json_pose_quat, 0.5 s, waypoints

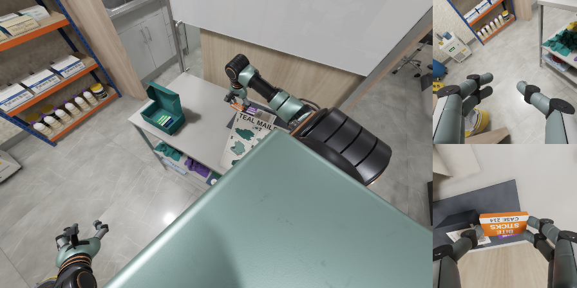R 450 -536 172, 2 -23 -97, 100 6 0, 61, tips 0 -41 145, 12 40 147, -12 34 147. L 420 236 171, 79 0 -61, -31 -86 -40, 36, tips 0 27 145, 12 -26 146, -12 -26 146. Base. Head -43 58. Camera 101 -49 748, 38 -36 -85, -69 -73 0
{"right": {"position": [0.450, -0.536, 0.172], "rotation": [0.086, 0.681, 0.723, -0.078], "gripper": 0.061, "thumb": [0.000, -0.041, 0.145], "index": [0.012, 0.040, 0.147], "middle": [-0.012, 0.034, 0.147]}, "left": {"position": [0.420, 0.236, 0.171], "rotation": [0.113, -0.867, 0.234, -0.425], "gripper": 0.036, "thumb": [0.000, 0.027, 0.145], "index": [0.012, -0.026, 0.146], "middle": [-0.012, -0.026, 0.146]}, "base": [0.000, 0.000, 0.000], "head": [-0.758, 1.019]}

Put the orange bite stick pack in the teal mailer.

{"right": {"position": [0.447, -0.536, 0.173], "rotation": [0.087, 0.681, 0.723, -0.077], "gripper": 0.046, "thumb": [0.000, -0.028, 0.144], "index": [0.012, 0.027, 0.145], "middle": [-0.012, 0.025, 0.145]}, "left": {"position": [0.418, 0.236, 0.172], "rotation": [0.112, -0.868, 0.233, -0.425], "gripper": 0.035}, "base": [0.048, 0.027, 0.000]}
